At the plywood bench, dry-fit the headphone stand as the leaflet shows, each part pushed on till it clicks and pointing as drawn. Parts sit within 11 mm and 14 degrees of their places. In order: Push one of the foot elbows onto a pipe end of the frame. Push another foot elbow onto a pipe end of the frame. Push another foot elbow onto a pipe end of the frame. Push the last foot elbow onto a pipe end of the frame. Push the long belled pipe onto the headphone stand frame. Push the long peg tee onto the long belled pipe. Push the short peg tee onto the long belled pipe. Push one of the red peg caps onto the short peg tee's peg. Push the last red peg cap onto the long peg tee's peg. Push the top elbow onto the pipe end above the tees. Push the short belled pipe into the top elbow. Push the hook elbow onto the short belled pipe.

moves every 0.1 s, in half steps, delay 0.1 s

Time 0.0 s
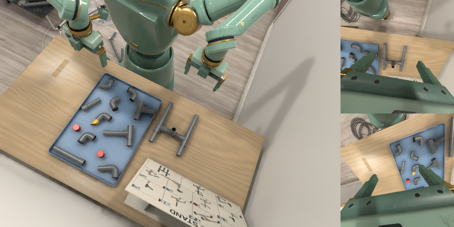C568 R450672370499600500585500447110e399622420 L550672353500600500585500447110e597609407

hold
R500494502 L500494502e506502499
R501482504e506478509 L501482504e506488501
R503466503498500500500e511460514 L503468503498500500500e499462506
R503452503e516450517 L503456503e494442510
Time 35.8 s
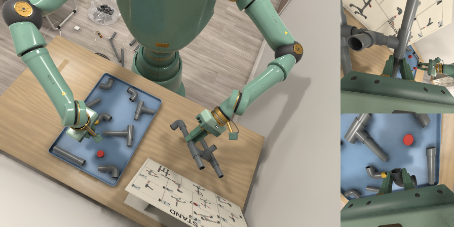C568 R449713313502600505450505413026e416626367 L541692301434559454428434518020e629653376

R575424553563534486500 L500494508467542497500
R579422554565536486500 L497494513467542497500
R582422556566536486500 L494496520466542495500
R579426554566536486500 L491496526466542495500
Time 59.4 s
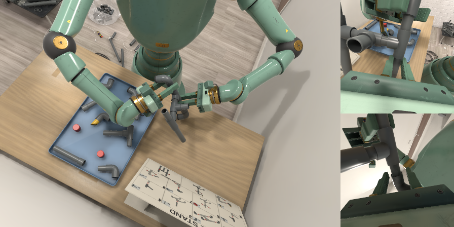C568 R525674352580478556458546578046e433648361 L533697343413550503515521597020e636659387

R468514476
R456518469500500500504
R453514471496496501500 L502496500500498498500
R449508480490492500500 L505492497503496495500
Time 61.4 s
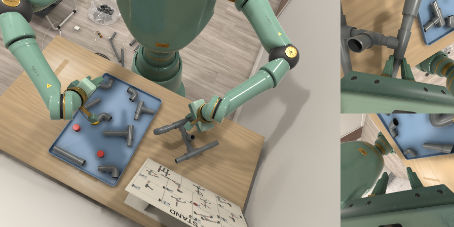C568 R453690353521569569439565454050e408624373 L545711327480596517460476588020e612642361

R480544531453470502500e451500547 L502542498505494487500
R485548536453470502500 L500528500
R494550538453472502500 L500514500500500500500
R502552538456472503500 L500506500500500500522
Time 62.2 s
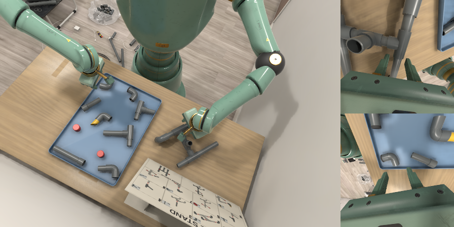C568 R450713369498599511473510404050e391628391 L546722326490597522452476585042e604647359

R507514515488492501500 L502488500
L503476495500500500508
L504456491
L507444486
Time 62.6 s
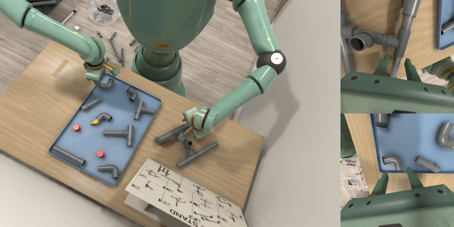C568 R452715371498600502478502403050e391630391 L546719325490597522453476585050e605644358

L513456477498500498500
L521476465
L537498445493498497500
L550514428489498496500
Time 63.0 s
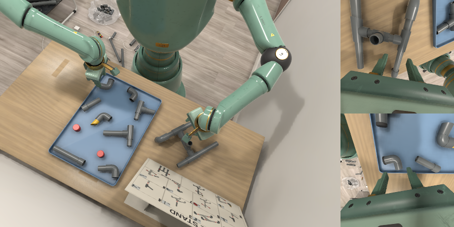C568 R452715371498600503478502403050e391630391 L550711319490597521452477585050e604640357

L556522418489500494500
L558524418489500494500
R500500500 L544518437491498496500
L528512459493498497500
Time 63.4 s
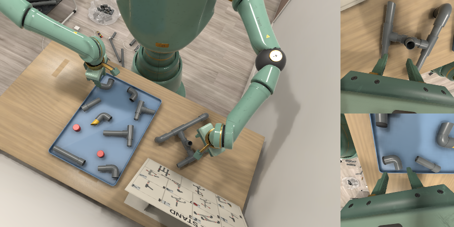C568 R452715371498600503478502403050e391630391 L560715304493599514451484586050e599641356

L512506479
L505502493
hold
hold
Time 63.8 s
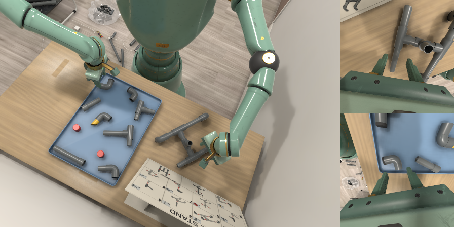C568 R452715371498600503478502403050e391630391 L564717298494599511450487586050e596643355

R500508500 L498508500498502500487
R500522500 L498520500
R498540500498502500500 L497540503
R498552498 L497552505
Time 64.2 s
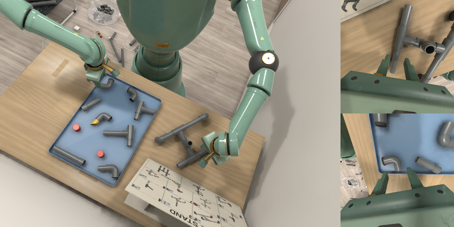C568 R452718371498600503478502403050e392631390 L563719298494599511451488586037e595644355

R498554500 L495552507
R498548502 L497542505
R498532502 L498526502
R500516500 L500512502
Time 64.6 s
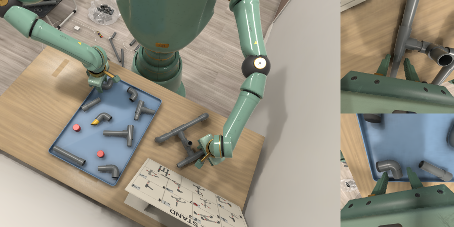C568 R451729371497600502477502403050e393637388 L563729299494599511451487586037e592650356

R500506500
hold
hold
R500500502500500500460 L500500500500500498463
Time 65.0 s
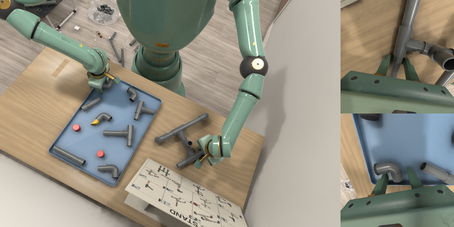C568 R451731371498600502477501403050e394638388 L563731299494599510451488586037e591651356

R500500502500500500460
R500500502500500500460
hold
hold
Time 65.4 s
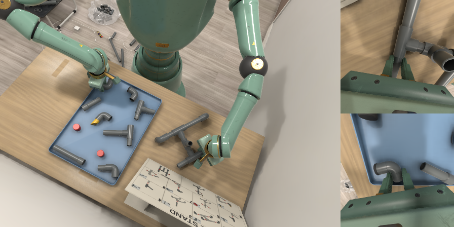C568 R451731371498600502477501403026e394638388 L563731299495599510451488586020e591651356

hold
R500486500 L500492502
R500470500e495478503 L500480502
R500450502e490466508 L498464502498502502500
R502432500500498498500 L493452506501504506500
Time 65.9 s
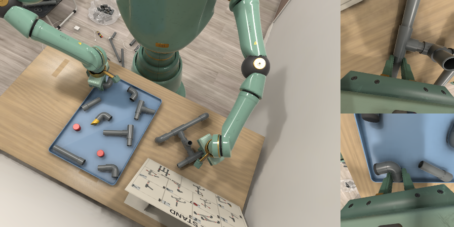C568 R451725371498600501477501403026e393634389 L563728299495599510451489587020e594649356

R511426494502496491500 L480446511503510516500
R522426487504490479500 L463448518504516526500
R540424475506482462500 L447456528504524536500
R558416465507474445500 L432460537505530544500
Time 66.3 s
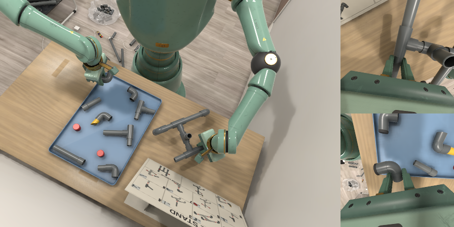C568 R456709368513599504485506401026e389628395 L555717303479597513465480592020e600645357

R566410457506470435500 L429462540506532548500
R570404454506470431500 L429460540507534550500
R572402454507470429500 L429458540507534550500
R572400454507470427500 L429458542507534550500
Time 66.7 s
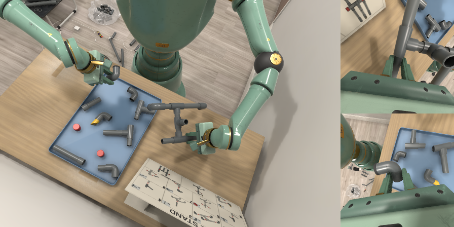C568 R471689359555582517512512402026e388628396 L540709311452584526498470595020e602648358

R570400454507470429500 L431458541507534550500
R570398454507470429500e539522443 L433456541506532548500
R570394454507470427500e549526434 L432454543507532550500
R568394455507470427500 L434456543507534550500
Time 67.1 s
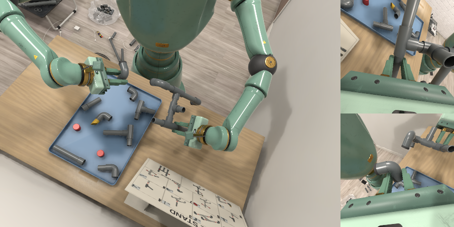C568 R485668349582545537539504408026e395632385 L526700320434562543532472590020e598652358

R566398455507470429500 L436456543506534548500
R564402454508470431500 L436454543506534546500
R557424461507474439500 L439456542508532545500
R545454470506482454500 L447460538507528541500
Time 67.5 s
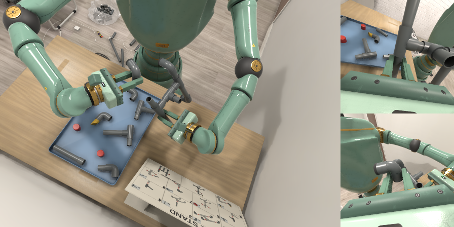C568 R496650341584507554555487417025e408639373 L514692328430539560559483579020e588655357

R531488481504490472500 L459470529505522532500
R518516490501496487500 L476480520502514518500
R509522496 L488490511502506508500
R504516499
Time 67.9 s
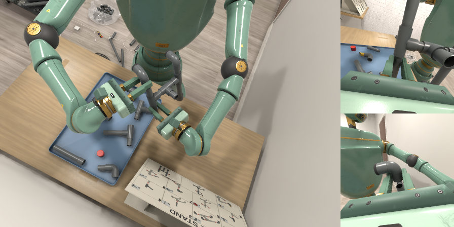C568 R502649337579491560557479421025e422646365 L506686333433523571572494569020e575656356

R502506502
L500498502502500500500
hold
hold
